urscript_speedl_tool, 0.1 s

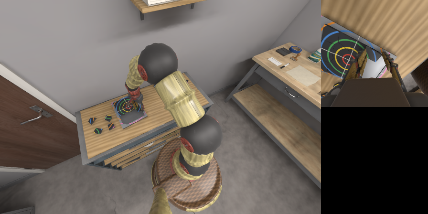R -168 814 479, 0 100 0, 89 0 -46, 53. Base. Camera 870, 0 86 51, 100 0 0

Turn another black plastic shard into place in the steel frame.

speedl(in_tool([0.004, 0.005, 0.003, 0.00, 0.00, 0.00]), a=5)
rq_move(124)
set_base([0.000, 0.000, 0.00])
